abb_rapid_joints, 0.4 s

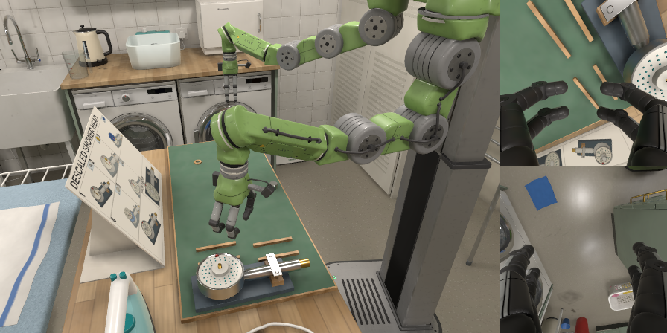R joints 36 67 -12 51 131 134 4, 580 -562 86, 0 0 -100, 0 100 0, 126, tips 18 -74 147, 18 74 147, -18 74 147, -18 -74 147. L joints 19 7 73 32 127 142 -8, 558 348 96, 5 -3 -100, 41 91 -1, 38, tips 18 27 131, 18 -27 131, -18 -26 131, -18 26 131. Torso joints 741. Base. Camera 524 994 653, -1 -85 -53, -100 3 -2
T_ROB_R: MoveAbsJ [36.3,66.9,-12.4,50.9,130.7,133.6,4.3], vmax, fine, tool0;
T_ROB_R: g_MoveTo 126.1;
T_ROB_R: Set_thumb [18.4,-73.8,146.7];
T_ROB_R: Set_index [18.4,73.6,146.7];
T_ROB_R: Set_middle [-18.4,73.6,146.7];
T_ROB_R: Set_ring [-18.4,-73.6,146.7];
T_ROB_L: MoveAbsJ [18.9,7.2,72.9,32.1,127.3,141.8,-7.7], vmax, fine, tool0;
T_ROB_L: g_MoveTo 37.5;
T_ROB_L: Set_thumb [18.4,26.7,130.8];
T_ROB_L: Set_index [18.4,-26.8,130.7];
T_ROB_L: Set_middle [-18.4,-26.4,130.6];
T_ROB_L: Set_ring [-18.4,25.8,130.5];
Set_torso [741.0];
Set_base [0.0,0.0,0.0];

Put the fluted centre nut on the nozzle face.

T_ROB_R: MoveAbsJ [36.2,66.9,-12.4,50.8,130.9,133.3,4.6], vmax, fine, tool0;
T_ROB_L: MoveAbsJ [7.3,-9.9,80.3,44.9,118.9,151.1,21.0], vmax, fine, tool0;
T_ROB_L: g_MoveTo 37.4;
T_ROB_L: Set_thumb [18.4,26.9,130.8];
T_ROB_L: Set_index [18.4,-26.6,130.8];
T_ROB_L: Set_middle [-18.4,-26.9,130.6];
T_ROB_L: Set_ring [-18.4,25.8,130.8];
Set_torso [741.8];
Set_base [0.2,0.0,0.0];
